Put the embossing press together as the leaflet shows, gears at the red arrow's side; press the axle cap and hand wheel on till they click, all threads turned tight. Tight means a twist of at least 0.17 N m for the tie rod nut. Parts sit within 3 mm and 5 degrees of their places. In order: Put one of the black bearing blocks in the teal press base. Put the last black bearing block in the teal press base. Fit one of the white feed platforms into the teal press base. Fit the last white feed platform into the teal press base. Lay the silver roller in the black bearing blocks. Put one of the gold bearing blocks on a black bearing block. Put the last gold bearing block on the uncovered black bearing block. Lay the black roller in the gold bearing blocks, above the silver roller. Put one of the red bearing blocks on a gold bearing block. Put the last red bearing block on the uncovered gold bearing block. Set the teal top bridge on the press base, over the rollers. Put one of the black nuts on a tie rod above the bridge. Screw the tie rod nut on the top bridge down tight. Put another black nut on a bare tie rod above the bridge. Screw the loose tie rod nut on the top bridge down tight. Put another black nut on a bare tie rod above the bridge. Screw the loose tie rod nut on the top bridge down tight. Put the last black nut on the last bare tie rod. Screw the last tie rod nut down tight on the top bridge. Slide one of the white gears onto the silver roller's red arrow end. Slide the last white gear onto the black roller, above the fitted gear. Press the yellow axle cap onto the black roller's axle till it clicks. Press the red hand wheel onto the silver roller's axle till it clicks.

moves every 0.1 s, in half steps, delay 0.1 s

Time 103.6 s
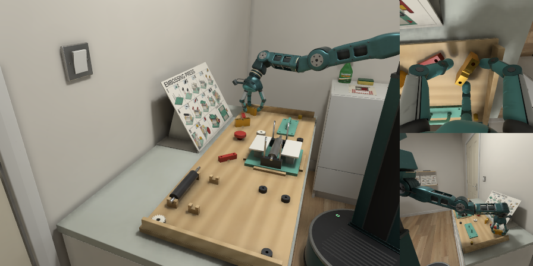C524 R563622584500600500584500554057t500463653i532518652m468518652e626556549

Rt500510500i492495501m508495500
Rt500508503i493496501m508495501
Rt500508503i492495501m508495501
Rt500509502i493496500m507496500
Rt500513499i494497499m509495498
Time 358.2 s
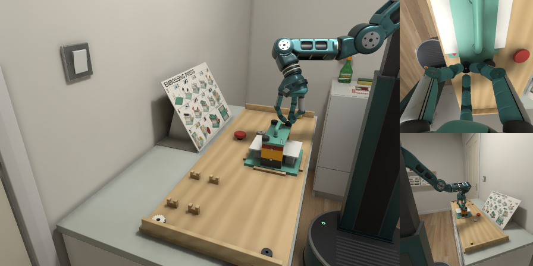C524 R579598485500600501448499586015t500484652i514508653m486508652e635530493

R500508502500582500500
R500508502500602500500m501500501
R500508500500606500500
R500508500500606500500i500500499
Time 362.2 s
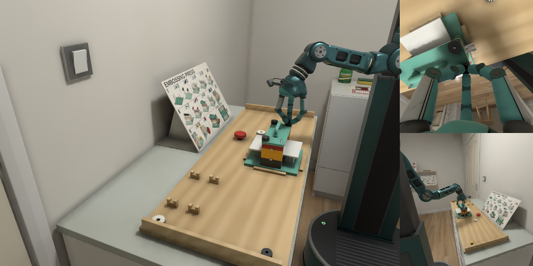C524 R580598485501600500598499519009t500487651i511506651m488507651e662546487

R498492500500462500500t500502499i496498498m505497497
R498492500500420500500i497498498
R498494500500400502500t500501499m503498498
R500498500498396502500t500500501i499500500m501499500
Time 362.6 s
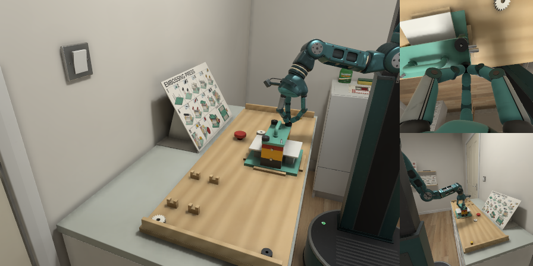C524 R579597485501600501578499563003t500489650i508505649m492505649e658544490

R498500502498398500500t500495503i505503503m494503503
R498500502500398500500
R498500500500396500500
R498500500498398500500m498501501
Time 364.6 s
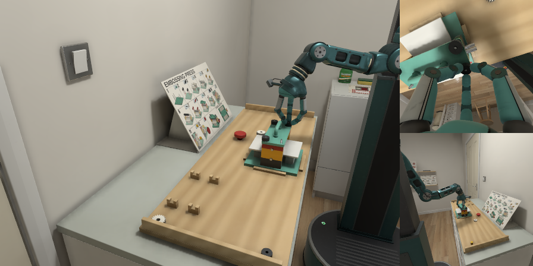C524 R579598485501600500598499519017t500484653i515509653m486508653e662546487

R500492500500462502500i499499500m501499500
R500496502500420500500i499499499
R498498500500402500500t500499500
R498498500500396502500
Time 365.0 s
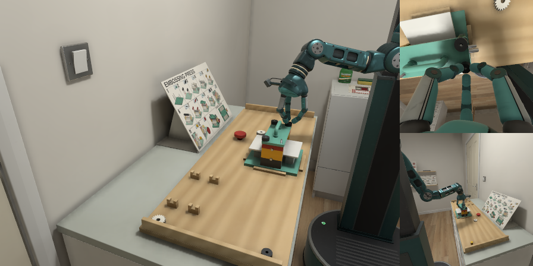C524 R580597485501600501578499563014t500485652i514508653m487508653e658544490

R498500500500396500500
R498500502498398500500
R498500502498398500500
R498498500500398500500
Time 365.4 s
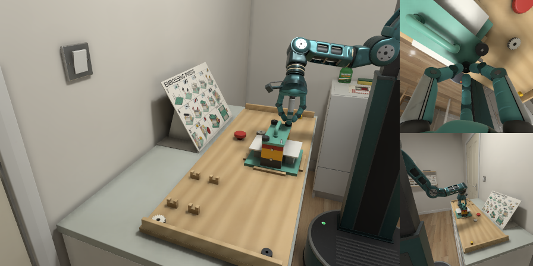C524 R579597485500600501520499598015t500484652i514508652m487508653e650540492

R498498500500398500500
R500500500500406498500
R500508498500440498500
R500514498500486500500
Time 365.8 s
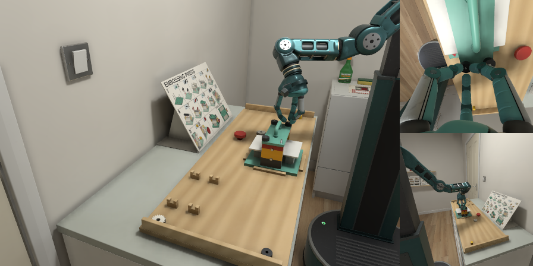C524 R579598485500600501449499586015t500484652i514508652m487508653e635530493

R500512502500540500500
R500508502500584500500m500500499
R502508502500602500500
R500508500500606500500
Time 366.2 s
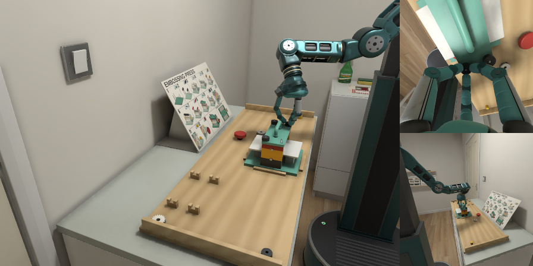C524 R579598485500600501495499600015t500484652i514508652m487508652e643536493

R500508500500606500500
R502508500500606500500
R502506500500606500500t500501501
R502506500502606502500i500500501
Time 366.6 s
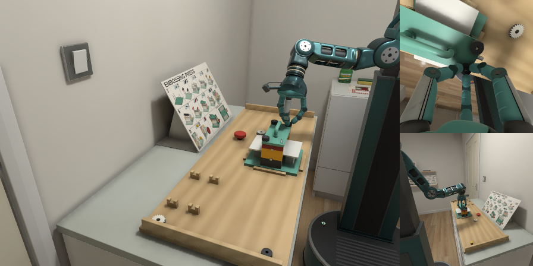C524 R579599485501600500560499580016t500484652i514508652m486508652e653542492

R502506500502606502500
R502506500500598502500m500500501
R500508500500560502500
R500506500500522502500
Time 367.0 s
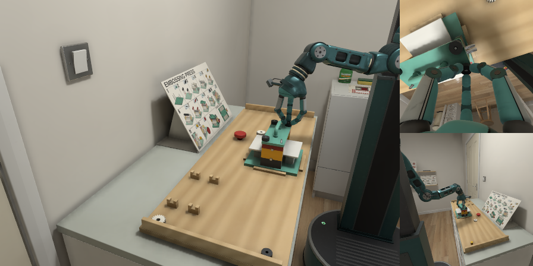C524 R579598485500600500598500519016t500484653i514508653m485508653e662546487

R502506500500506500500t500501499
Rm501499500
R500506500i499500500
R500498500
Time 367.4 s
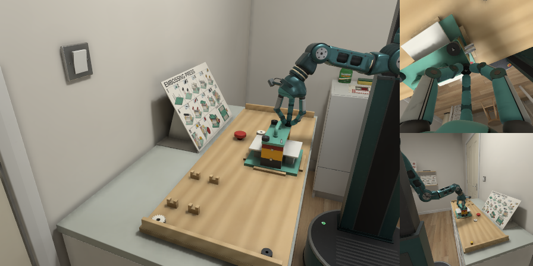C524 R579598485501600500599499517016t500484653i514508653m485508653e662546487

R502490500500494500500
R500492500500458500500m502499499
R500496500500420500500
R500498500498402500500t500499500m500500499
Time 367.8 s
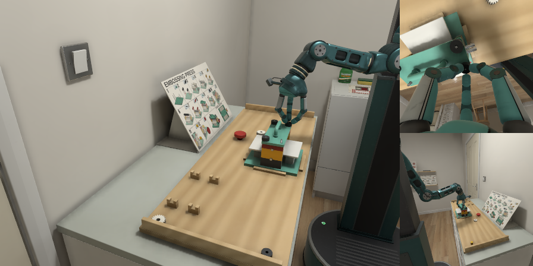C524 R579597485501600501592499538014t500485652i513508653m487508653e661546488

R498498500498398500500
R498500500498396502500m499500500
R498500502500396500500
R498500502500398500500
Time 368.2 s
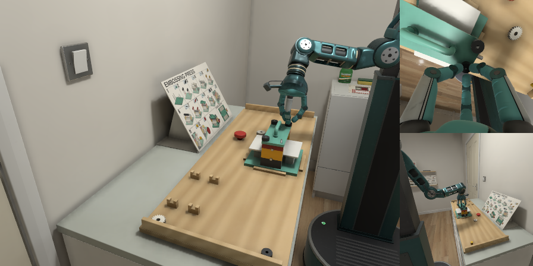C524 R579597485500600501530499596015t500484652i513508653m486508652e650540492

R498498500498398500500
R500498500498398500500
R500500500500404500500
R500508498500440498500
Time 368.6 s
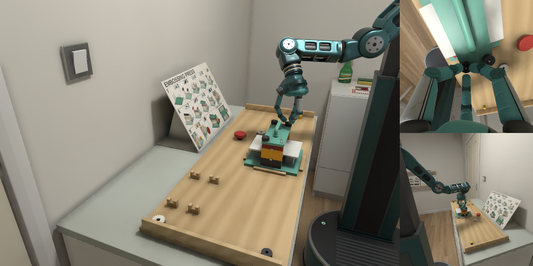C524 R579597485499600500455499590015t500484652i513508653m486508652e637531493

R498514498500488498500
R500512500502542500500
R502508502502584500500i501501500
R502508502500600500500
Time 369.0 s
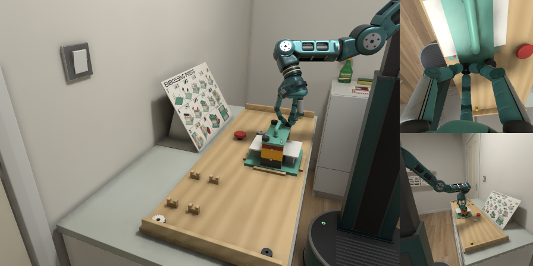C524 R579598485500600501468499595015t500484652i513507652m486508652e637531493

R500508500500604500500t500501500m500500501
R500508502500606500500
R500508502500606500500i501501501
R502506500500606502500
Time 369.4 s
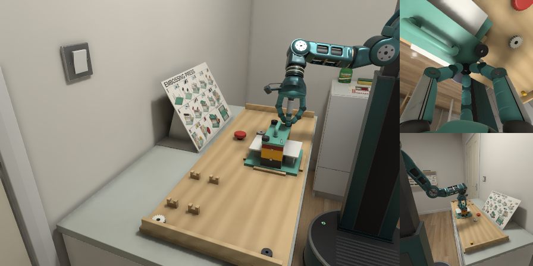C524 R579599485501600501543499590017t500483653i514508652m485509653e650540492

R502504500500606502500
R500504500500606502500t500503499m502499499
R498504502502598502500t500504499i498499499
R500504502502562502500m502499499
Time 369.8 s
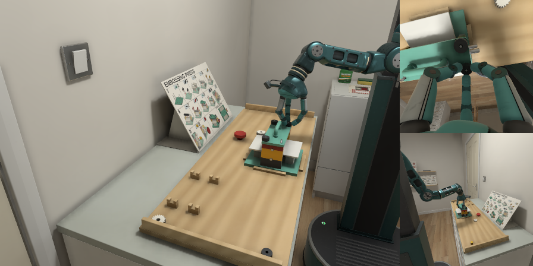C524 R579599485501600500596499527019t500482653i516509653m485509653e661545488

R500502500500524502500t500505499m503498499
Ri497498499
Ri497498498m505497498
R500500500t500502498i498499498m503498497
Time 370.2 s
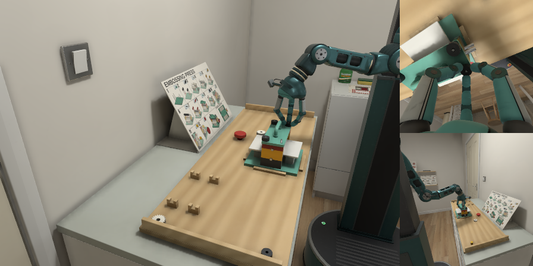C524 R579599485501600500599499517019t500483654i516509653m484509654e662546487

R502494500t500496498i504502498m497502497
R502486500500494500500t500493498i506503498m495503497
R500488500500458500500t500493498i506504499m494503499
R500494502500418500500t500495500i504502501m496502501
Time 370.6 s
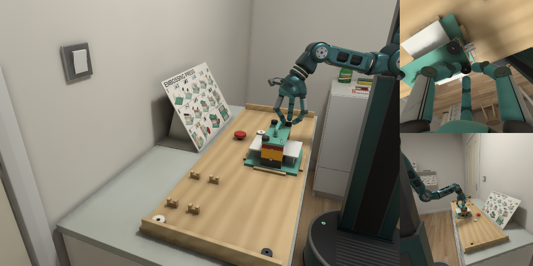C524 R579597485501600500595499530029t500477651i520511651m481511651e662546488

R498500502500400500500t500498501m498501502
R496500500500398500500
R498500500498398500500
R498500500498396500500
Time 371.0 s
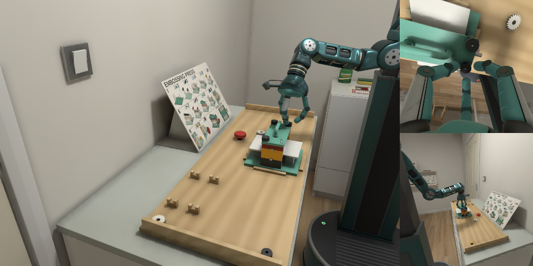C524 R579597485501600501548499588033t500475652i522513652m479512652e653542492

R498498500498398500500
R500498502500398500500
R500500502500398500500
R498502500500404498500
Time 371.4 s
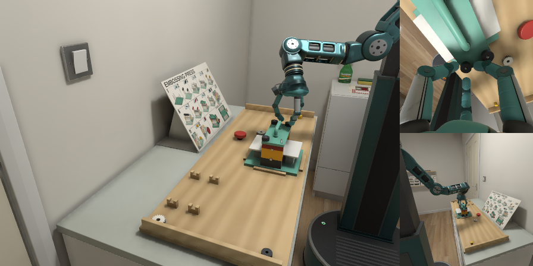C524 R579597485499600501481499598033t500475652i522513652m479512653e643536493

R500510498500442498500
R500520498500480500500
R500516500
hold
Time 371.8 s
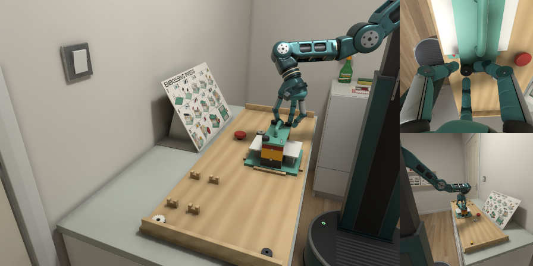C524 R579600485500600501447499585033t500475652i521512652m479512653e634529493

hold
Rt500503500i498499500m503499500
Rt500508500i493496500m507496500
Rt500503499i497498499m504498499
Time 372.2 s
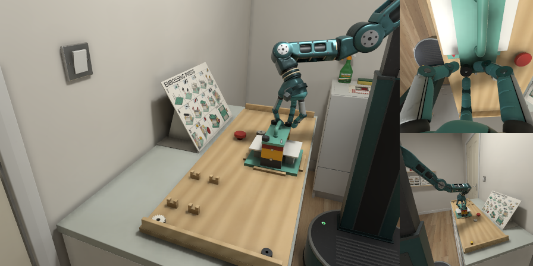C524 R579600485500600501448499585028t500478652i520511652m481511653e634529493

Rt500511495i485491493m515491492
Rt500521489i475485484m526485483
Rt500524488i472484481m528484480
R500498500500506500500t500518491i478487486m522487486
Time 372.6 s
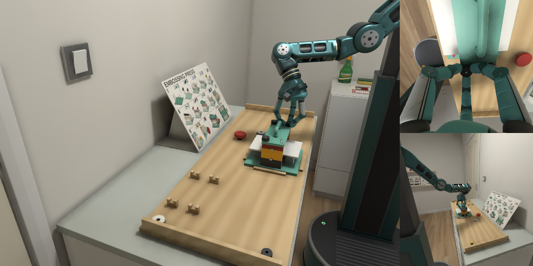C524 R579601485500600501448499585017t500482651i515508650m486508650e635529493

R500498500500534500500i477487485
R498498500500564500500t500519490i475486483m524486484
R498498500500576500500t500521489i474485482m526485482
R500500502500578502500t500522487i472484479m527484479
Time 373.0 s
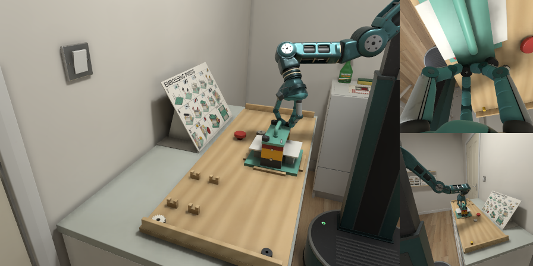C524 R579601485501600501485499599017t500483651i515508650m486508651e641534493

R500500502500580502500t500523487m528484479
R498498502500580500500t500525485i469482476m530483477
R498498502500578500500
R498498502500574502500
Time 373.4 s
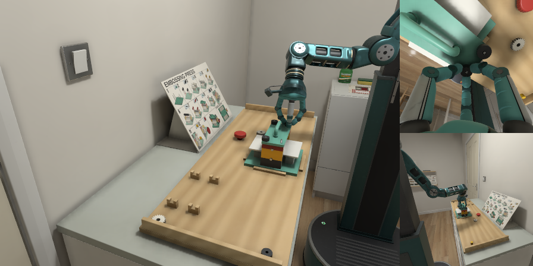C524 R579601484501600500543499590016t500483651i514508650m487508650e652541492

R498498502500546502500
hold
R498498502502502500500
hold
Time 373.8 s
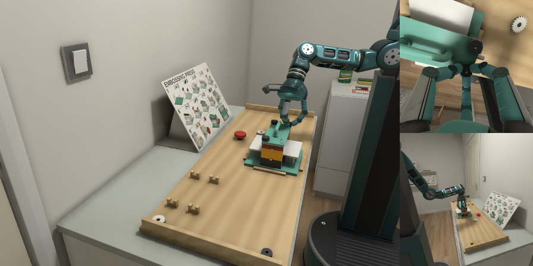C524 R579601484501600500561500579016t500483651i514508650m487508650e655543491

hold
Rt500519490i476486484m524487484
Rt500507497i491495496m509495496
Rt500499500i501500500m499500500
Rt500499500
Rt500499499i501501499m499500499
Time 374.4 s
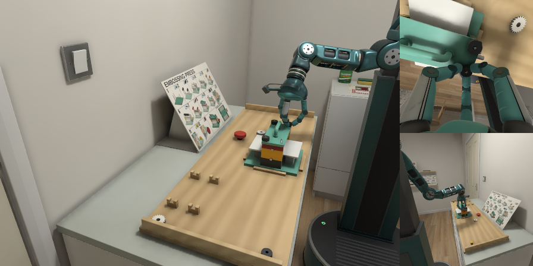C524 R579600485500600500561500579019t500482651i515509651m485509651e655543491

Rt500499499i502501499m499500499
Rt500498499i503502500m499501499
Rt500497500i502501500
R502500500500492500500t500499500
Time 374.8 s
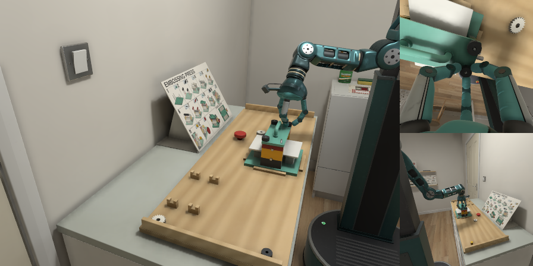C524 R579600485500600500561500579024t500480651i517510650m483510651e655543491

R502502500500456500500
R502502500500416500500
R500500500500398500500t500499501i502501501m498501501
R498500500500396498500t500497501i503502501m497502501
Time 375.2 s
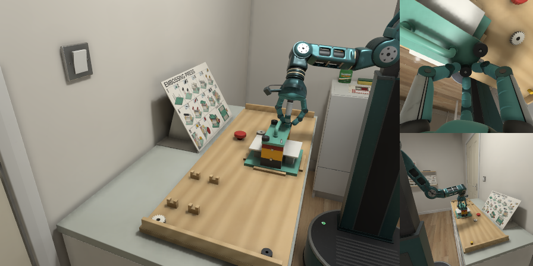C524 R579601485500600501522499597025t500479651i518510650m482510651e647538493

R498500500500394498500i503502502
R500500498498402498500t500497501
R502500498498440498500
Rm499501501
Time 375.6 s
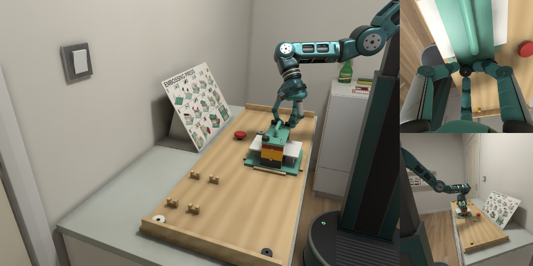C524 R579601485500600500456499590031t500476652i520512652m480512652e636530493

hold
R502500498500500500500
hold
R500500500
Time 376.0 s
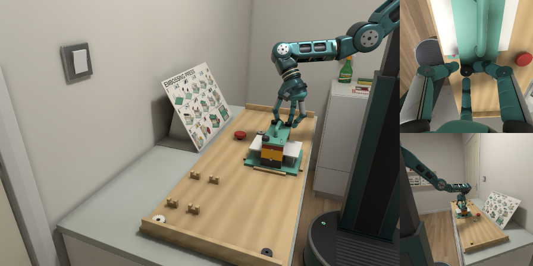C524 R579600485500600500448500585033t500475652i521512652m478512652e635529493

Rt500502501i499499501m502499500
Rt500507500i494496500m507496500
Rt500503499i497498499m504498498
Rt500512495i484491492m516491492
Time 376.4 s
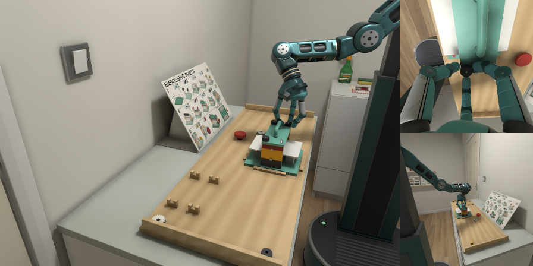C524 R579600485500600500448500585026t500479652i519511653m482511653e634529493

Rt500521489i473485483m526485483
Rt500523488i470483480m528484481
R500498500500506500500t500518491i476486485m522487486
R500498498500534500500t500519490i476486484m523487485
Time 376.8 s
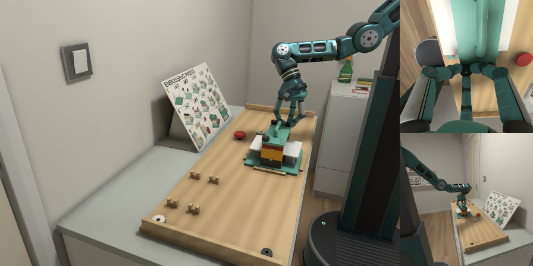C524 R579601485500600500450500586016t500482651i514508651m487508650e635529493

R500500498502562500500t500518491i477487485m522488486
R500498500500576500500t500519490i476486484m523487485
R500498500500578502500t500522488i473484481m526485482
R500500498500580502500t500525485i471483477m529483478
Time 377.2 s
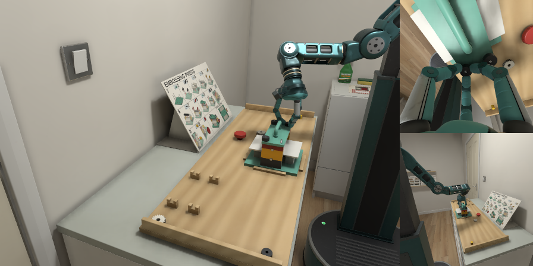C524 R579601485501600501500499600016t500482651i514508651m487508650e644536493

R500500498500580500500t500526485i470482476m530483477
R498498500500578500500
R496498500502574502500t500526484
R496498498502548502500
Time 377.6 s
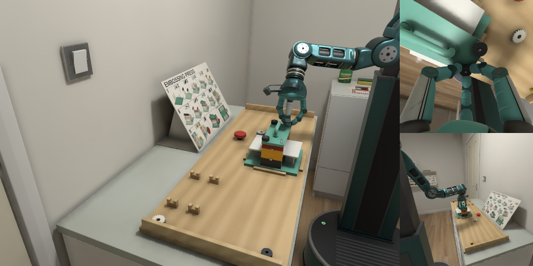C524 R580601485501600500555499584016t500482651i514508650m487507650e654542491

hold
hold
hold
R496498500t500514493i484490490m516490490
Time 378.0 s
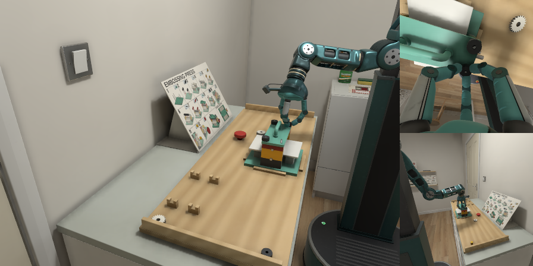C524 R580601485501600500561500579016t500482651i514508650m487507650e656543491

Rt500501500i499500500m501500500
Rt500499500i501500500m499500500
R496500500500500500500t500499500i501501500m499501500
Rt500498499i501501499m499500499
Rt500498499i502501499m499500499
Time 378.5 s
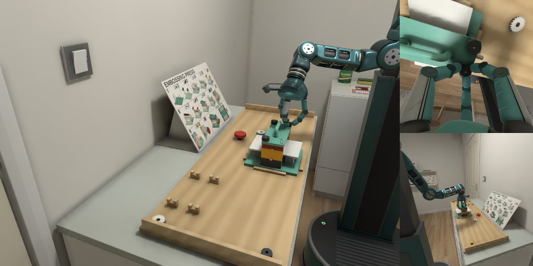C524 R579600485500600500561500579021t500480651i516509651m484509651e656543491

Rt500497500i502501500m499500499
Rt500499500
R500500500500476500500
R500500500500434500500t500501500
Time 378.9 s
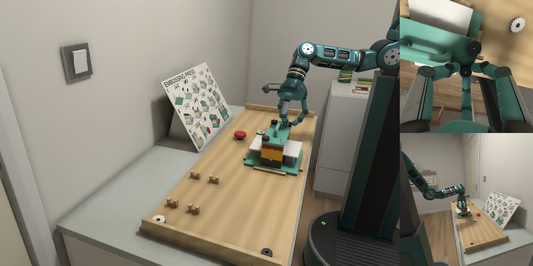C524 R579601485500600500559500581025t500477651i517510651m483510651e654542491

R500500500500404500500
R500500502500394500500t500499501i502501501m498501501
R500500502500394498500t500498501i503502501m496502501
R500500500500396498500t500497501i504502501m496502502
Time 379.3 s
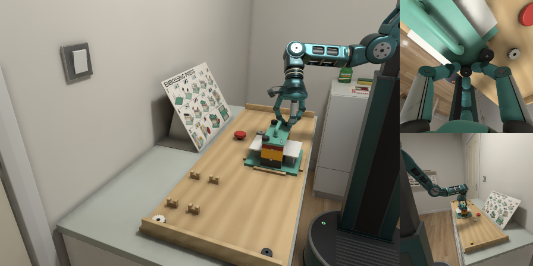C524 R579601485499600501502499600025t500478651i518510651m483510650e645537493

R502500498500420498500
R502498496500462498500m498501501
R500498498500490500500
R500500500
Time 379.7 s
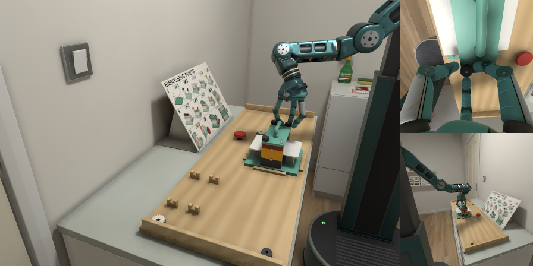C524 R579601485500600501448499585032t500475652i521512652m479512652e635529493

hold
Rt500505500i496498500m505497500
Rt500510500i491495500m509495500
Rt500506498i492495497m509495496
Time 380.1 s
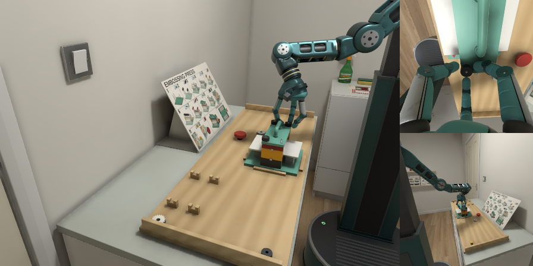C524 R579601485500600500448499585031t500476652i521512652m479512652e635529493

Rt500516493i480488489m521488488
Rt500524486i471483479m529483478
Rt500525485i470482477m530483477
R500498502500518500500t500525485i470482476m530482476
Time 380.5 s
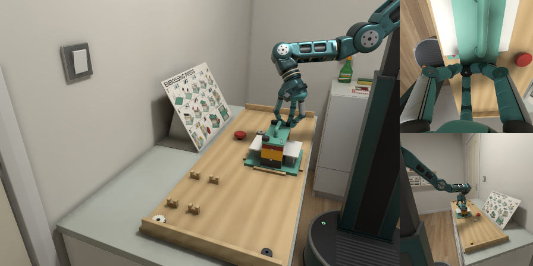C524 R579601485500600500448499585017t500483651i515508651m486508651e635529493

R500498502500550500500
R500498502500572500500
R502498502500580500500
R502498500500582500500
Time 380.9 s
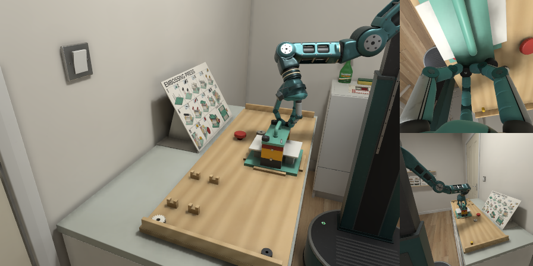C524 R579601485501600501484500599016t500483651i513508650m486508651e642535494

R500498498500582502500
R498498498502580502500
R498498498502580500500i472483478m528483477
R496498498500564502500
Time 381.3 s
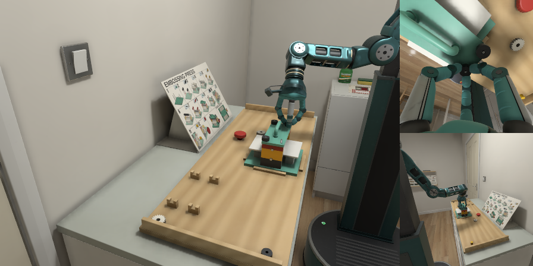C524 R580601485501600500536499593016t500482651i514508650m487507650e651540492

R498500502500532502500t500525485i469482477m528483478
hold
hold
R500500504i468481475m529483477
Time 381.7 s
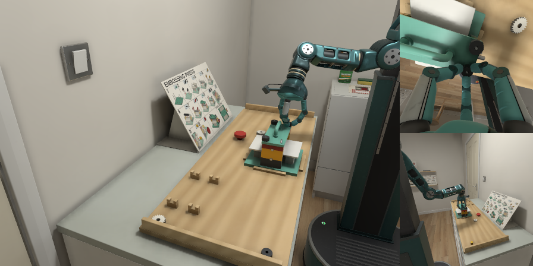C524 R579601484500600500560500580016t500484651i515509651m487508650e655543491

Rt500512494i483489490m516490491
Rt500499500i500500501m501500500
Ri501501500m499500500
Rt500499500i502501500
